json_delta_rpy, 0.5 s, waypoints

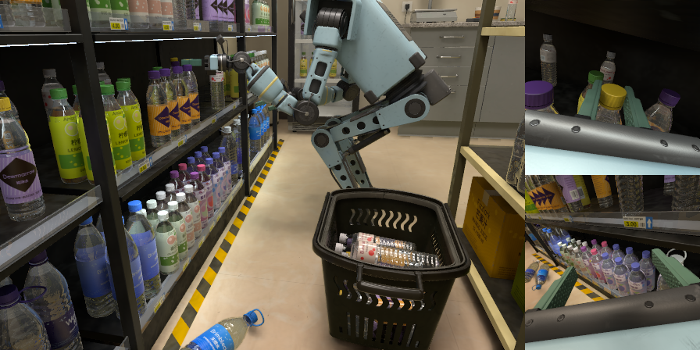R 470 76 521, 57 80 -18, 81 -58 1, 110. L 603 494 749, 87 50 3, 50 -87 -1, 31. Base. Camera -238 1695 843, 38 -85 -35, -92 -40 -2

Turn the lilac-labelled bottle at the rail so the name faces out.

{"right": {"position": {"x": -0.3, "y": -0.2, "z": 0.1}}, "left": {"position": {"x": -1.7, "y": 6.7, "z": -1.7}, "rotation": {"roll": 0.2, "pitch": -0.4, "yaw": 22.0}, "grip": 0.00}, "base": {"forward": -0.1, "left": 0.0, "turn_left": 0.0}}
